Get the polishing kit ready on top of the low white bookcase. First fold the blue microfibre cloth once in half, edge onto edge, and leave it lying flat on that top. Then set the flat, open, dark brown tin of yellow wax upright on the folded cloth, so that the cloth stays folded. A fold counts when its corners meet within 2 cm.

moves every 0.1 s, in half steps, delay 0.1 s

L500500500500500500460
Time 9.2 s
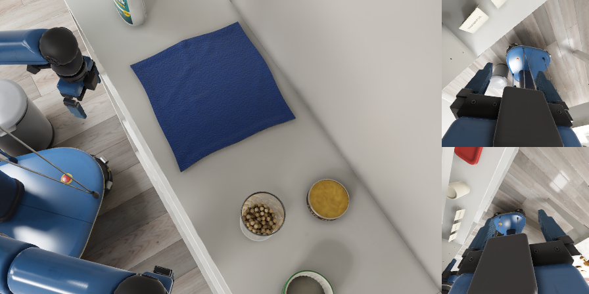C569 R475717254500600500474500404094e401680275 L422753380500600500473500404094e349717401

L502488492498500495460
L505472478496498487460
L511454461495498479500
L518436448492498471460
L525422443492496469460
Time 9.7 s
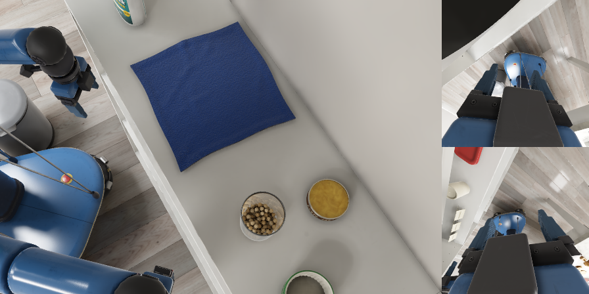C569 R475717254500600500474500404094e401680275 L425741371518598496475500403051e348717402

L528418442492496469472
L536416444492496469500
L546416447493494469500
L554420452493492474500
L563424456494492477500
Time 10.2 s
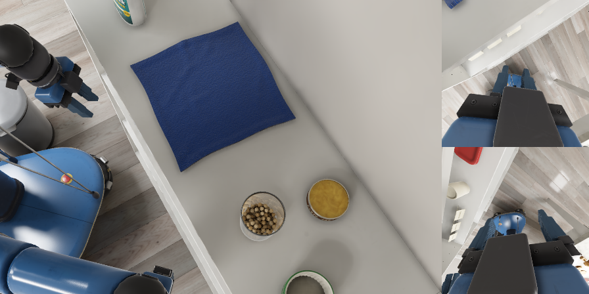C569 R475717254500600500474500404094e401680275 L436720357543590491480500402030e360718397

L573430464497494480500
L582438473497492485500
L591448482498490487500
L596460489499492493500
L599468495500492496500
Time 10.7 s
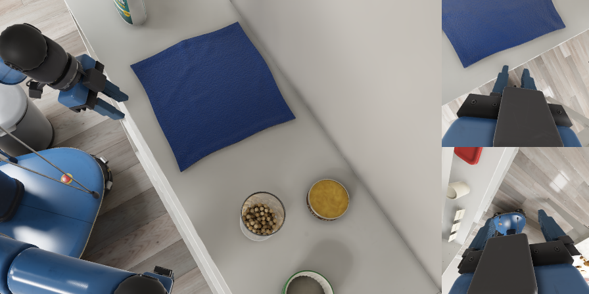C569 R475717254500600500474500404094e401680275 L462703350555583494489500401030e381714383

L602474499501490498500
L602482503500490500500
L600488507499490502500
L601492510500490504500
L601496510500492504500
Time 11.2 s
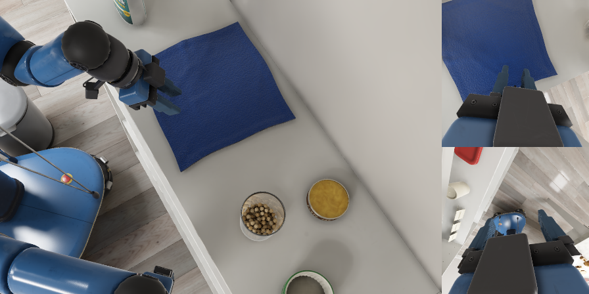C569 R475717254500600500474500404094e401680275 L488699351554584499498500400030e403703377

L601500510499492506500
L599502513501490507500
L601504514500490509500
L601506514498492508500
L595508516498492508500
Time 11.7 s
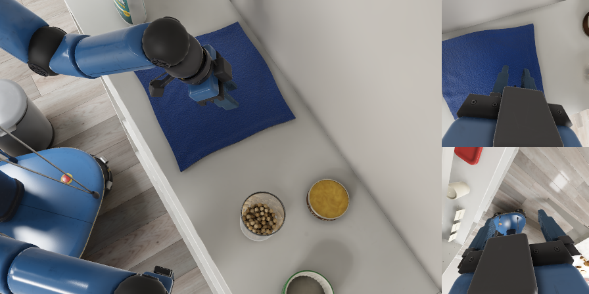C569 R475717254500600500474500404094e401680275 L517700354547588503506500400030e423687375

L591510516500490509500
L585510515497490510500
L570514516497492510500
L552514513499494506500
L525508508
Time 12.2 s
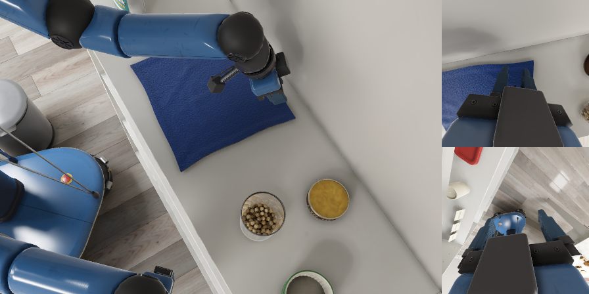C569 R475717254500600500474500404094e401680275 L539703358539592506515500401030e439663376

hold
L498502499500500500500
hold
hold
L502514501
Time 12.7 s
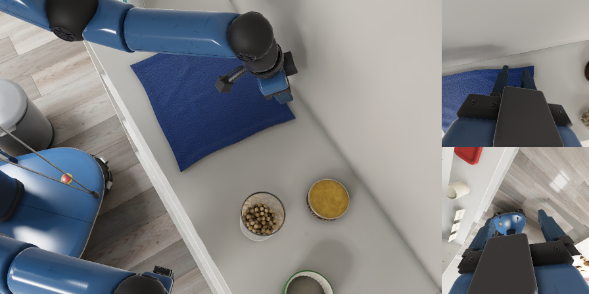C569 R475717254500600500474500404094e401680275 L539703358539592506515500401030e440661376

L505528503
L505530503497500501500
L504526502
L501520503
L500512500
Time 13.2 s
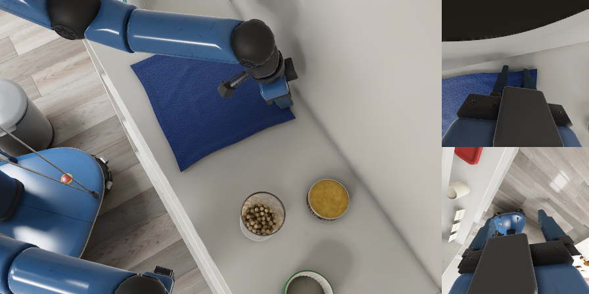C569 R475717254500600500474500404094e401680275 L540710359538592505515499401030e440660377

hold
hold
hold
hold
L499504502
L499504502501498498500
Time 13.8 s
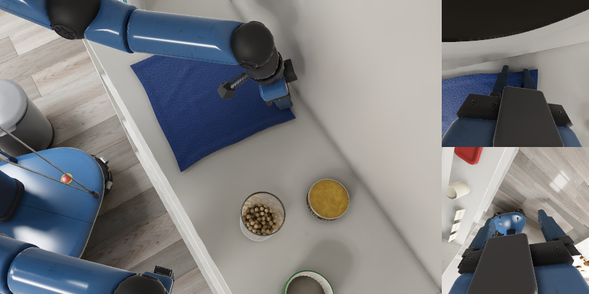C569 R475717254500600500474500404094e401680275 L540711359539592505515499401030e440660377

L500506500503498499500
hold
hold
L500508500
L500508500500500500496
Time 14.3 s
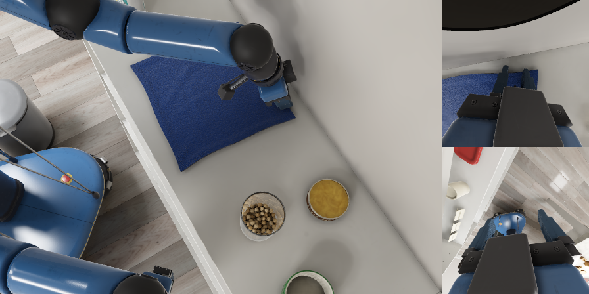C569 R475717254500600500474500404094e401680275 L540711359539592506516500401030e440660376

hold
hold
L500510500
L499510502499500502496
hold
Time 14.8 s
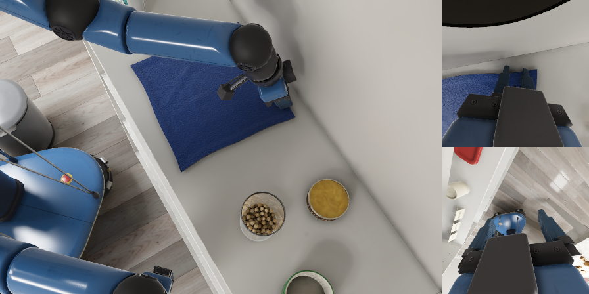C569 R475717254500600500474500404094e401680275 L540711359539592506515500401023e440661376

L499510502502500501496
hold
L500508500499500502496
hold
L499510502500500500496
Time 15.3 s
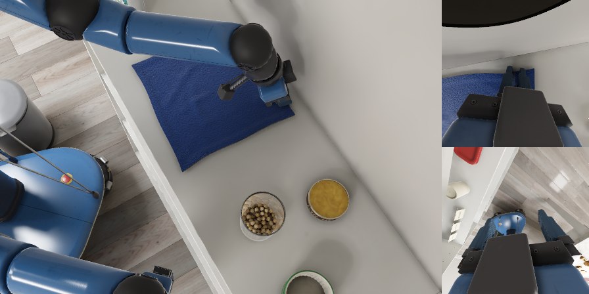C569 R475717254500600500474500404094e401680275 L540711359539592506515500401011e440661376

hold
L499508502501500503497
hold
L502510501500500500497
L500510500500500500500
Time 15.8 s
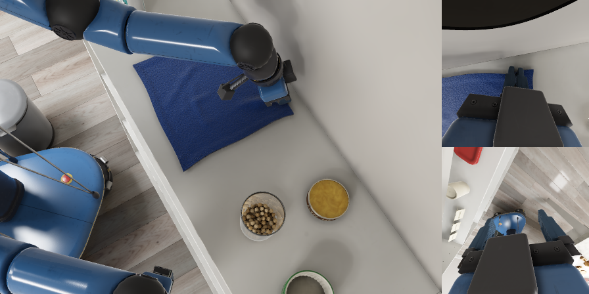C569 R475717254500600500474500404094e401680275 L540711359539592506515500401003e440661376

L499510502
hold
L499508502
L499508502501500503506
hold
hold
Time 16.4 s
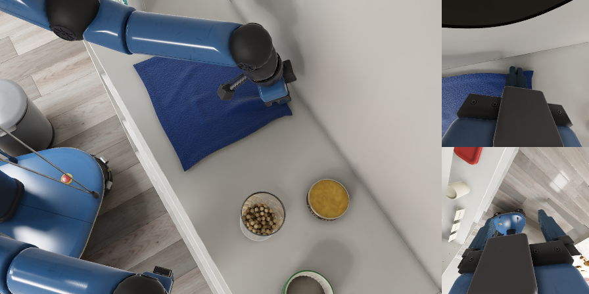C569 R475717254500600500474500404094e401680275 L540711359539592506515500401003e440660376

L499508502500500500500
hold
hold
L494484503502498492500
L486458506505494482500
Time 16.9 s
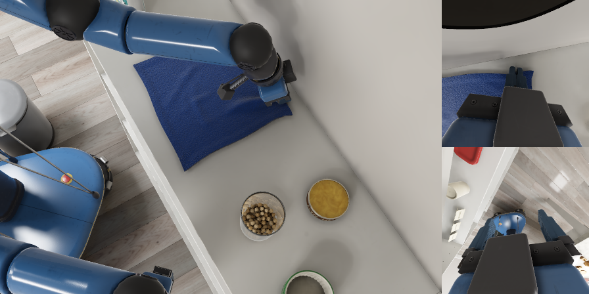C569 R475717254500600500474500404094e401680275 L540710359540591506516500401004e438664376

L478434504507492474500
L467420503507490470500
L454424497509490466500
L446436487509490466500
L438452481509488466500
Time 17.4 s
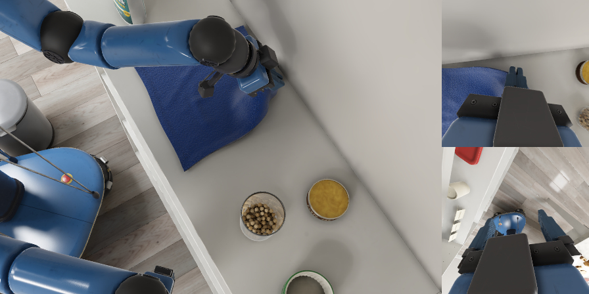C569 R475717254500600500474500404094e401680275 L531693359562577515523500403004e425684374

L434464475510488467500
R500500500 L431476468511490465500
L427486462511490465500
L425496454512488468500
L426506448512488468500
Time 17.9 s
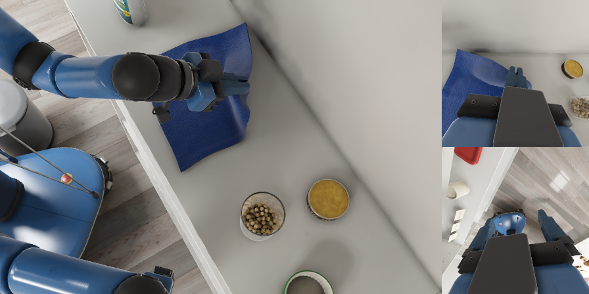C569 R475717254500600500474500404094e401680275 L512686350581552528532500405004e405699368

L431520446513490466500
L436534449513490466500
L447550454514490469500
L457560462514490469500
L467558472511492474500
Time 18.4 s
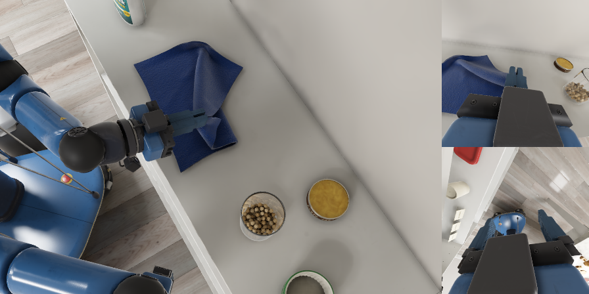C569 R475717254500600500474500404094e401680275 L495695337589521541542500409004e388707367

L479546480509496482500
L489528490506498489500
L496510498
hold
hold
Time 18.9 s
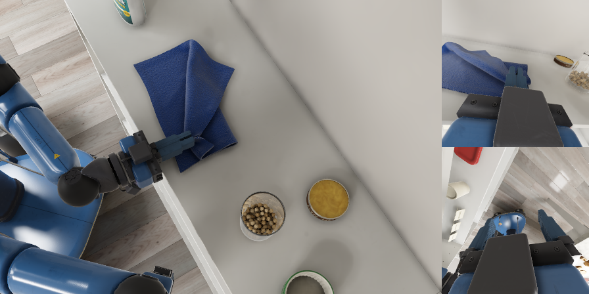C569 R475717254500600500474500404094e401680275 L491703333589507544544500410004e386708367

hold
L499500502500498500526
hold
L500498500500500500500
hold
hold
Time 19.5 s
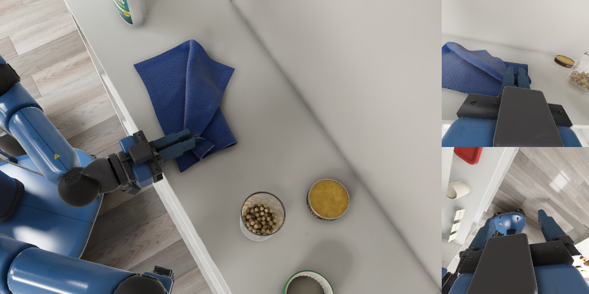C569 R475717254500600500474500404094e401680275 L491703333589507545545500411030e386708367

hold
L495498497
L483488493498500504500
L477478492496500507500
L487474504492500516500
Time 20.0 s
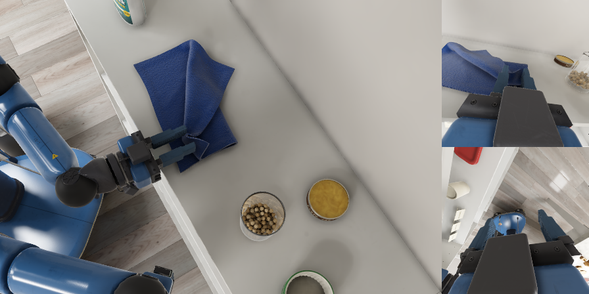C569 R475717254500600500474500404094e401680275 L488701332589510544545500411030e385708366

L501474519489502526500
L512478533487504529500
L520486544484504530500
L526490554484502530500
L529492558487502529500
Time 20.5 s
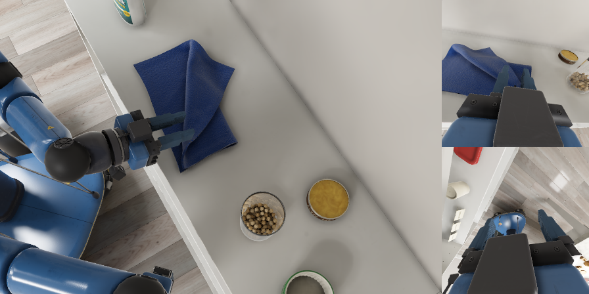C569 R475717254500600500474500404094e401680275 L490696340584537539542500409030e390707368

L531494561487502529500
L533496562487502529500
L532498564486502531500
L530500563486502531500
L531502561487502529500
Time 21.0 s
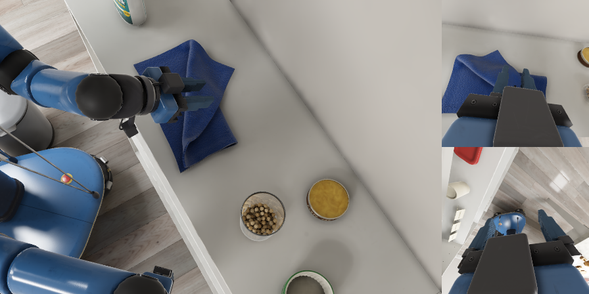C569 R475717254500600500474500404094e401680275 L499695357570564531540500408030e403702373

L532504560487502529500
L530506556487502529500
L525508551489502530500
L521510542488502532500
L516510533487502529500
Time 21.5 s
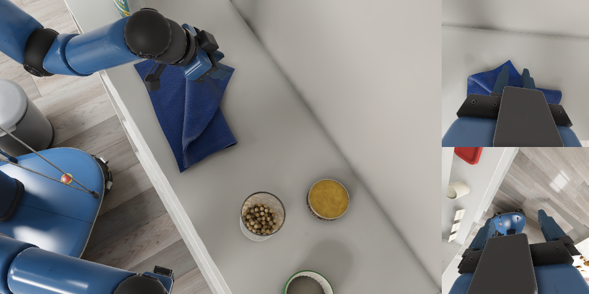C569 R475717254500600500474500404094e401680275 L508697372549585521538501407030e418693380

L511512522490502524500
L505510512493502517500
L502504505
L500500500499500502500
hold
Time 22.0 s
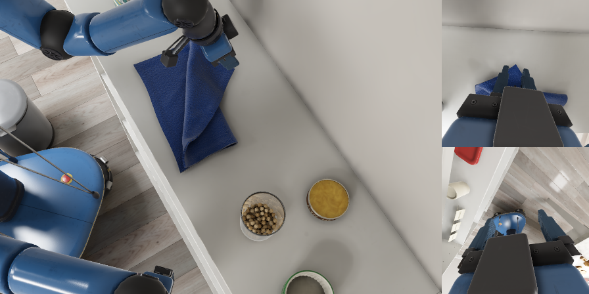C569 R475717254500600500474500404094e401680275 L510700377535593514536501407030e424688383

hold
L500520500
L502540501
L502546501498500499500
L500540500
